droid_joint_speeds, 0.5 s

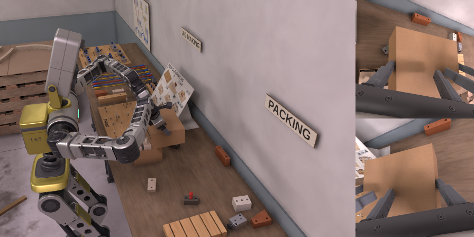R joints 103 39 -90 109 -97 65 65, 492 -52 247, 44 36 -82, 24 -93 -28, 90. L joints 104 48 -92 117 -98 59 71, 481 86 251, 48 -41 -77, -15 -91 39, 85. Torso joints 406. Base. Camera 232 -1402 1136, 20 83 -53, 97 -24 0

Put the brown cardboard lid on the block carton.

[0.08, -0.33, 0.01, 0.36, -0.23, 0.16, 0.76, 0.20, 0.08, 0.66, 0.02, 0.56, 0.14, 0.04, -0.14, 0.24, 0.001, 0.000, 0.000, 0.000]
